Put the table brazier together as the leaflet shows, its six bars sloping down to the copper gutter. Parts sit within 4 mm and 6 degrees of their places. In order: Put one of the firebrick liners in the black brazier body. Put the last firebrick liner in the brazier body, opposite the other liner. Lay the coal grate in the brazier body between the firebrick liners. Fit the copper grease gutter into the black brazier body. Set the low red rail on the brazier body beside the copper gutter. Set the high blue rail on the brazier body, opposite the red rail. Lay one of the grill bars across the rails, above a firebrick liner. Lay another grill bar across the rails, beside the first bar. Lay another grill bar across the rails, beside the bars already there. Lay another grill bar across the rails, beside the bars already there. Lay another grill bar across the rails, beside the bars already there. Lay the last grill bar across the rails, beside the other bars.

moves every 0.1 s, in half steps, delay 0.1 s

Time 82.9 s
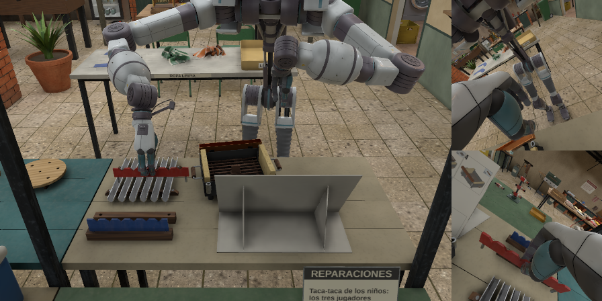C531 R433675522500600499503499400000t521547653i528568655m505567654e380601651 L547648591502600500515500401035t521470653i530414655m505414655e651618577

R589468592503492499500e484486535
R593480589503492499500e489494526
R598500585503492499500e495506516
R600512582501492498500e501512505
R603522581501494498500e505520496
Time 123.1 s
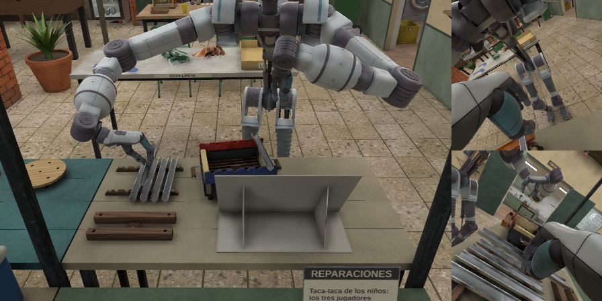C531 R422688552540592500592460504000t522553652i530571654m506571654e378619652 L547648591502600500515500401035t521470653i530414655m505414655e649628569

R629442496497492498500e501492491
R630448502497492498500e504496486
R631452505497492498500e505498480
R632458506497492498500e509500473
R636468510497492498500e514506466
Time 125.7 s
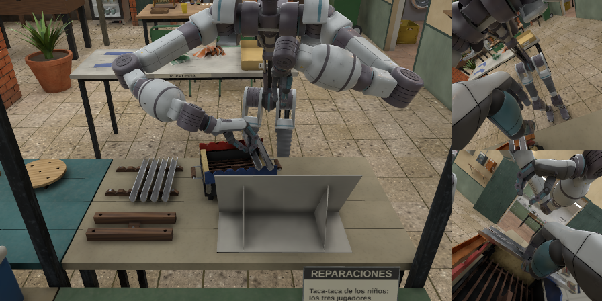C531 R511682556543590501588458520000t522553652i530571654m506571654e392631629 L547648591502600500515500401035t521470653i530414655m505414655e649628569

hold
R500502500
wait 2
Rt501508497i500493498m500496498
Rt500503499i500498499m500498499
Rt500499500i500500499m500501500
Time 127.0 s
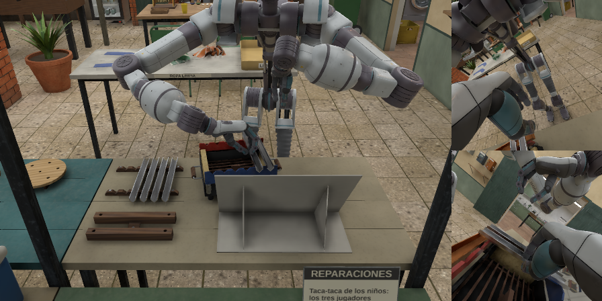C531 R511683557543590501588458520003t522551652i529575654m506574655e392630629 L547648591502600500515500401035t521470653i530414655m505414655e649628569

R482460499e489478503
R474470501t500495501e489486510
R450474498t500494501m500499501e482482522
R422482497t499494501i500499500e476482535
R393494498503502499500e470482550
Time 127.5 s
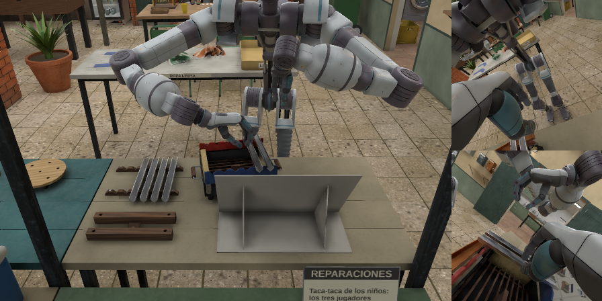C531 R503675556543590500588458520008t522546653i530575654m506574654e387625633 L548648591502600500515500401035t521470653i530414655m505414655e649628569

R374498499504504500500e467480557
R363510501503506502500t500499500e468482560
R362518500503508502500t500499500e470484557
R362524500505508503500e476484551
R363532501505508503500e482488545
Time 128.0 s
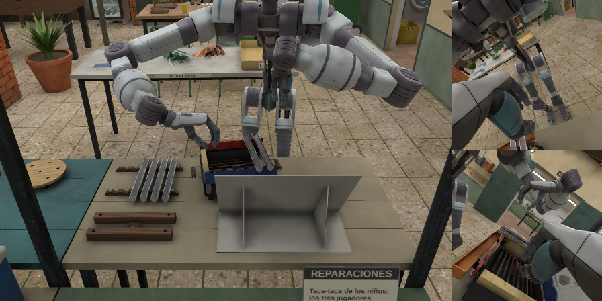C531 R469676556543590500589457514010t521543653i530574654m506574655e379620648 L547648591502600500515500401035t521470653i530414655m505414655e649629569

R365538502505510503500e486492538
R366548505505510503500e490498531
R367550503505508503500e494502522
R368550502503508502500e497504512
R371556501503508502500e501510503
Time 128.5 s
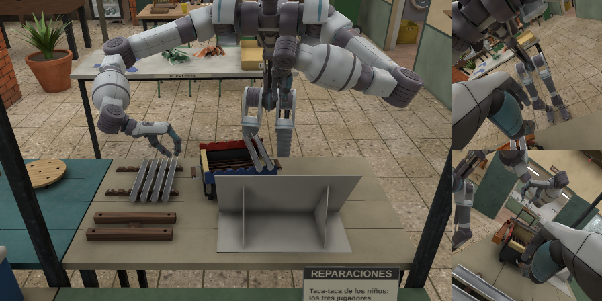C531 R434687557542591501591458505010t521543653i530574654m506574655e377620656 L547648591502600500515500401035t521470653i530414655m505414655e649628569

R373554500503508502500e505512491
R388556500e511518481
R408556498e515520472
R437554499
R464546497
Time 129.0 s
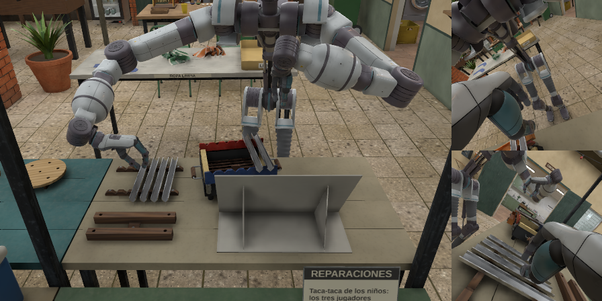C531 R405701557542591500591458500010t521543653i530574654m506574655e379625651 L547648591502600500515500401035t521470653i530414655m505414655e649628569

R485528498
hold
R502502501501500503500
hold
R500504500
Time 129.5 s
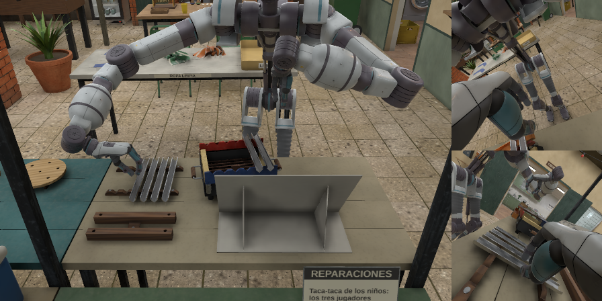C531 R402705557541591500591459500010t521543653i530574654m506574655e380626650 L547648591502600500515500401035t521470653i530414655m505414655e649628569

R501512498
R503520499501502503500
R502524501
R500524500
R500522500
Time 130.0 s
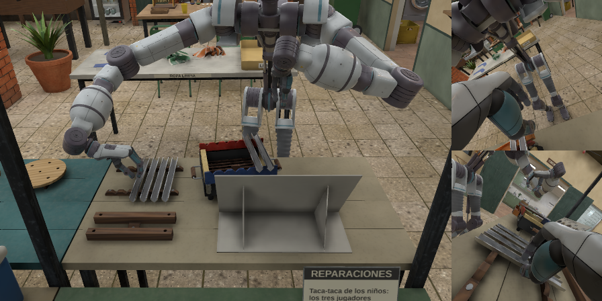C531 R402709557540592500592460499010t521543653i530574654m506574655e381629649 L547648591502600500515500401035t521470653i530414655m505414655e649628569

R500516500
R500508500
R500504500
Ri500499500m500499499
hold
R500502500t500501500i499500500m500499500
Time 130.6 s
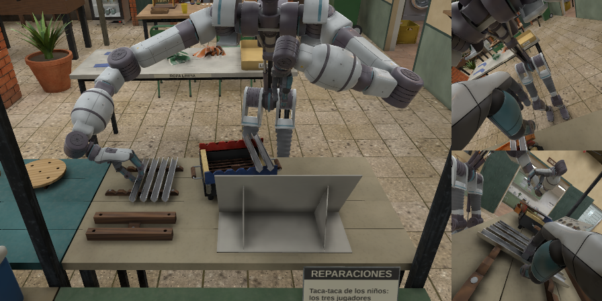C531 R402712557540592500592460499011t521543653i530574655m506574654e382630649 L547648591502600500515500401035t521470653i530414655m505414655e649628569

R500504500t500504500m499500500
R500506500m499500500
Rt500504500m500501500
Rt500504500i501500500m501500500
hold
Rt500504500
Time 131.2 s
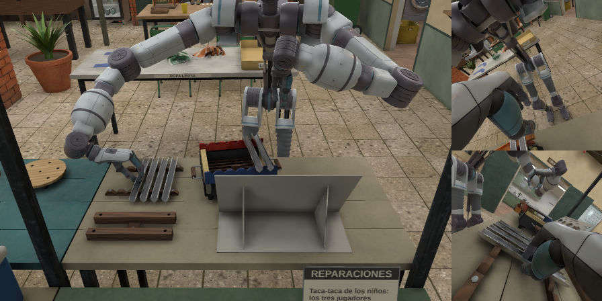C531 R402713556540592500592460499005t521549653i530575655m506574654e382630648 L547648591502600500515500401035t521470653i530414655m505414655e649628569

Rt500501499i500497499
Rt501505497i499494498m500498499
Rt501511496i499490497m500496499
Rt501513495i500489496m500495498
Rt501511496
R500500500
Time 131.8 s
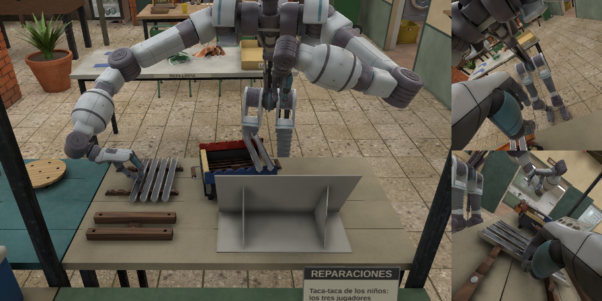C531 R402713557540592500592460499000t522554651i530572654m506573654e382630648 L548648591502600500515500401035t521470653i530414655m505414655e649628569

R500484500
R503466499
R514452497i499491497e488474512
R529448494e488474512
R551442489498498499500e488476512
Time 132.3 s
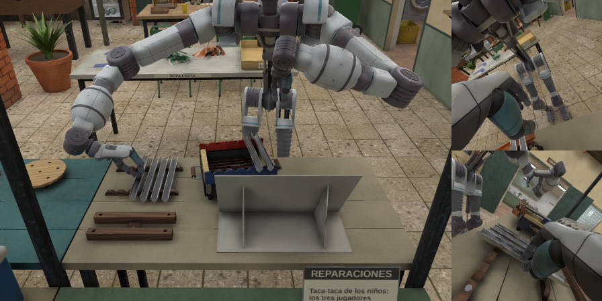C531 R404706556540592500592460499000t522554651i530572654m506573654e380626651 L547648591502600500515500401035t521470653i530414655m505414655e649628569

R574440486498496499500e489478510
R594434484498494499500e491478506
R607428486497494498500e495480501
R615430488497492498500e498484496
R616430493496492500500e499488495
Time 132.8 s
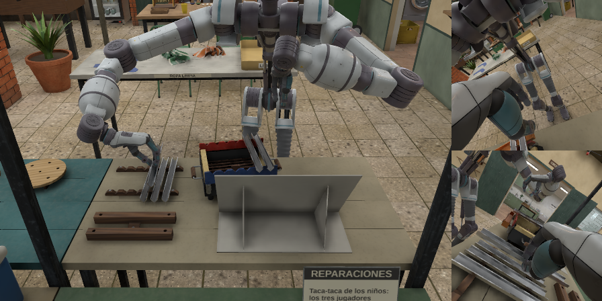C531 R427690553539592500592461504000t522554651i530571654m506573654e378620652 L547648591502600500515500401035t521470653i530414655m505414655e649628569

R619436500497492498500e500490493
R619436504497492498500e501488487
R621446508497490498500e505492480
R626454509497492498500e509500473
R630466509497492498500e514506466
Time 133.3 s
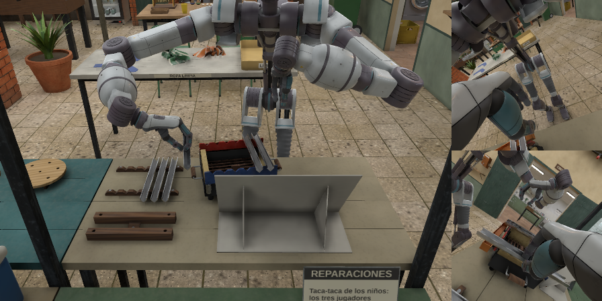C531 R458674554539592501591462513000t522554651i530571654m506573654e379618648 L547648591502600500515500401035t521470653i530414655m505414655e649628569

R631480507497494498500e518512459
R631494505498496496500e524516453
R623506505499498497500e526520453
R606516503e527522456
R586524501e525524463
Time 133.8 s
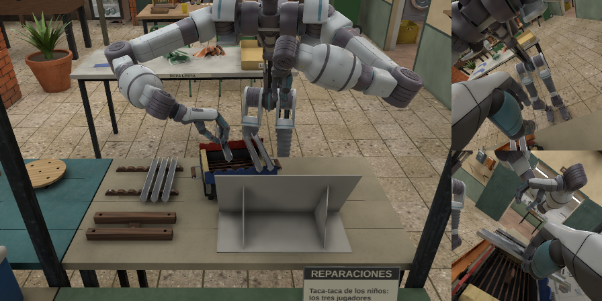C531 R491672556539592501591462517000t522554651i530571654m506573654e385622636 L547648591502600500515500401035t521470653i530414655m505414655e649628569

R557528499e520522475
R532530501e513518487
R512520500
R503506499
hold
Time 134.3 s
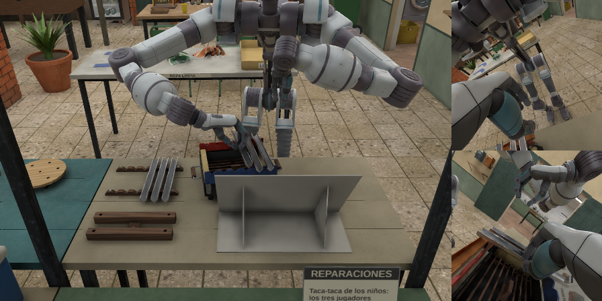C531 R502678556539592501591461517000t522554651i530571654m506573654e388625632 L547648591502600500515500401035t521470653i530414655m505414655e649628569

hold
R502510501498504499500
R501520503497506498500
R501524503497506498500
R499520502
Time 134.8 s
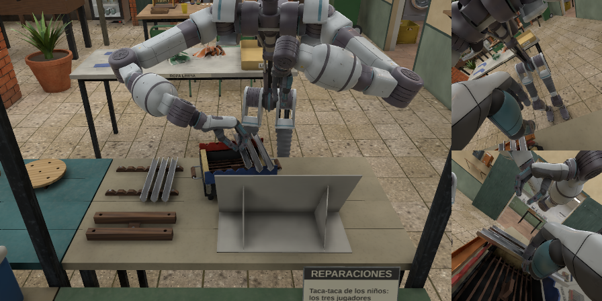C531 R502681556540592498591461515000t522554651i530571654m506573654e387627634 L548648591502600500515500401035t521470653i530414655m505414655e649628570

R500516500
R500514500
hold
hold
hold
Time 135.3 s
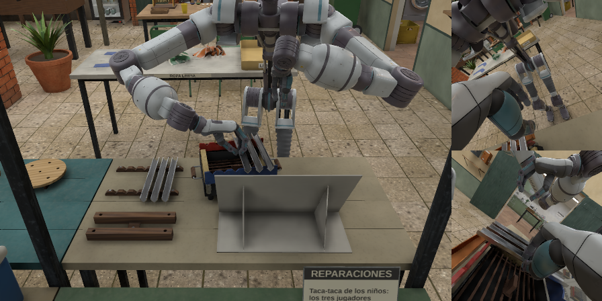C531 R502684556540591497591460514000t522554651i530571654m506573654e388628635 L547648591502600500515500401035t521470653i530414655m505414655e649628570

R500498500
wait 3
R500500500t501509497i500493498
Rt500504499i500497499m500498499
Rt500499500i500501500m500501500
R498488499
R494472499t500499500i500501500m500501500
R487464499
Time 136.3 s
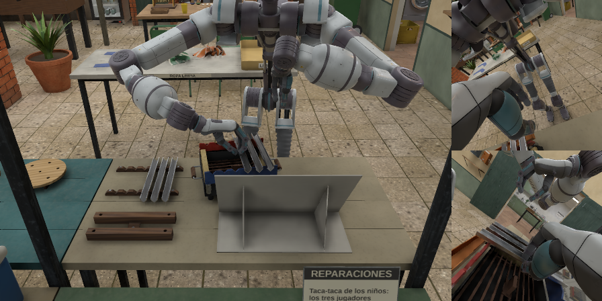C531 R501681556540591497591460514001t522552652i530573654m506574654e387627635 L547648591502600500515500401035t521470653i530414655m505414655e649628570

R481470500t500498500
R462480500t500493501
R437488499t500493501m500499500e482482526
R409500499t500494501e476480539
R389510498502502501500t500496501m500499501e476484547
